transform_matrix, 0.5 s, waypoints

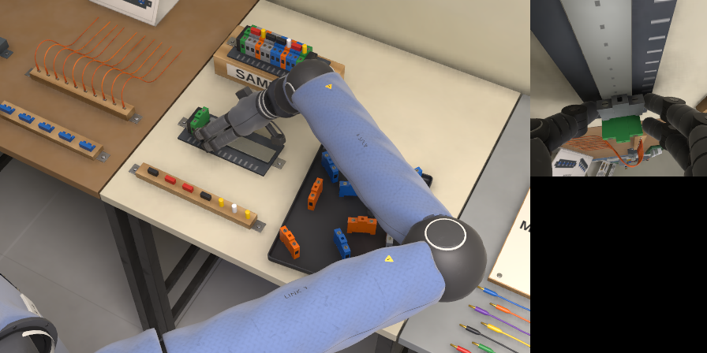R 711 189 854, -21 64 -74, -98 -16 14, 50, tips 0 -34 177, 15 37 179, -15 40 178. Base. Camera 27 -706 2181, 40 44 -80, 72 -69 -2
matrix: 0.022 -0.977 -0.210 0.711 -0.749 -0.156 0.644 0.189 -0.662 0.143 -0.736 0.854; gripper: 0.050; thumb: 0.000 -0.034 0.177; index: 0.015 0.037 0.179; middle: -0.015 0.040 0.178
base: 0.000 0.000 0.000

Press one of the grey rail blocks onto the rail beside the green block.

matrix: 0.022 -0.977 -0.210 0.711 -0.749 -0.156 0.644 0.189 -0.662 0.143 -0.736 0.860; gripper: 0.036; thumb: 0.000 -0.031 0.177; index: 0.015 0.033 0.178
